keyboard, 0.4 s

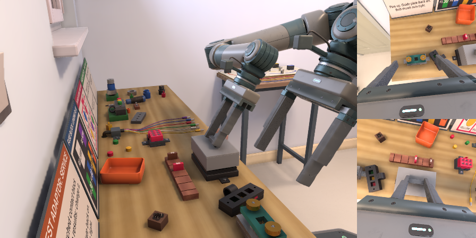R 90 342 767, -49 86 -13, -25 0 97, 49. L 184 264 490, -49 86 -13, -27 0 96, 128. Camera 435, -1 34 94, 100 3 0

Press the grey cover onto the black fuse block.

R> s1 x10
